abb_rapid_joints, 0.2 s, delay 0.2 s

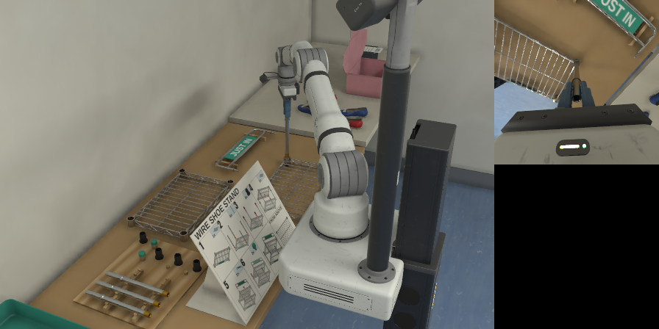R joints 57 62 49 0 68 90, 453 -616 230, 0 -1 -100, 55 -84 0, 15. Torso joints 592. Base. Camera -276 1255 1196, 37 -77 -51, -91 -42 -3
MoveAbsJ [57.4,62.2,49.4,-0.3,68.1,89.6], vmax, fine, tool0;
g_MoveTo 15.4;
Set_torso [591.7];
Set_base [0.0,0.0,0.0];

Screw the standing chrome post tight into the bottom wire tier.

MoveAbsJ [57.5,62.1,49.7,-0.1,67.5,105.7], vmax, fine, tool0;
g_MoveTo 9.4;
